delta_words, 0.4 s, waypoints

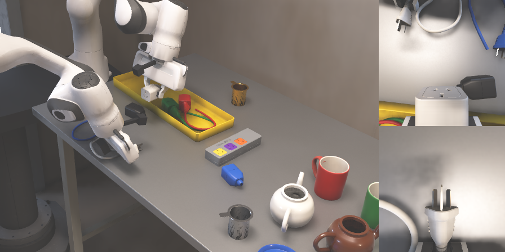R -159 846 1202, 29 93 20, 57 0 -82, 18. L -80 741 1397, -23 94 -24, -73 0 69, 42. Camera 861, 2 53 85, 100 -4 0

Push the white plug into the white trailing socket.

R right 0 tipaway 0 close 18 L right 0 close 10
